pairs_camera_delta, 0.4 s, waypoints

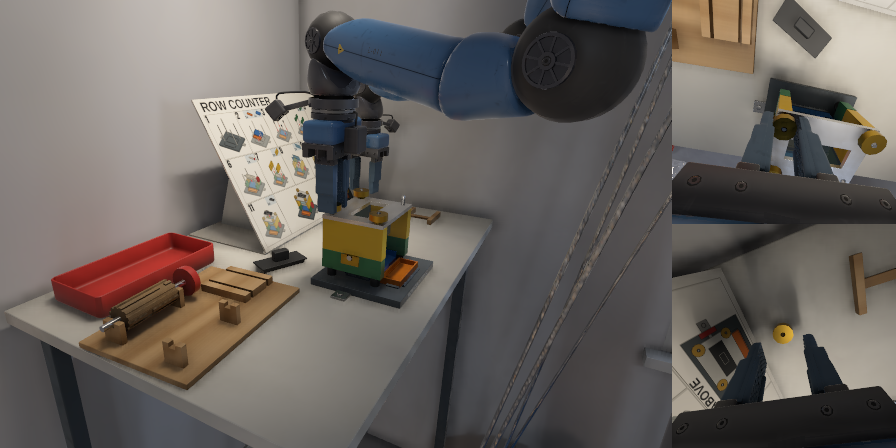R 65 -89 1020, -2 94 34, 80 22 -56, 43. L -5 -34 662, -1 94 34, 45 -30 84, 25. Base. Camera 326, 2 -94 -34

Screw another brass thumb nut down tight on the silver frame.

R: position x=+0 y=+0 z=+0 rotation rx=+0.2 ry=+0.0 rz=+0.1 | L: position x=+0 y=+0 z=+0 rotation rx=-0.2 ry=+10.0 rz=+3.6 grip=+15 | base forward=+1 left=+0 turn_left=+0.0
